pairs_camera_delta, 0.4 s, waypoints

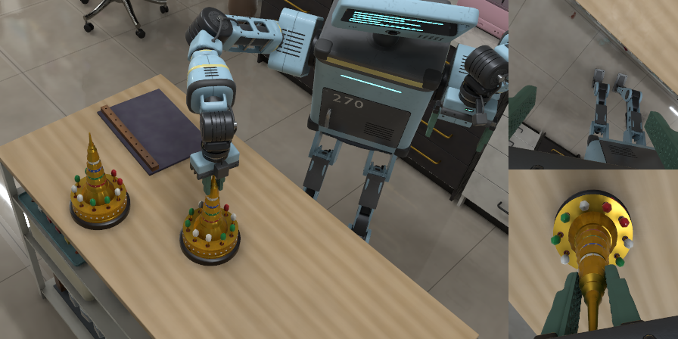R -104 45 1512, -9 69 72, 86 -31 40, 25. L 475 -74 1418, -9 69 72, -94 -30 17, 110. Base. Camera 1356, 9 -69 -72

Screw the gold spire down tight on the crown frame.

R: position x=+0 y=+0 z=+0 rotation rx=+0.0 ry=+0.3 rz=+0.3 grip=+11 | L: position x=+0 y=+0 z=+0
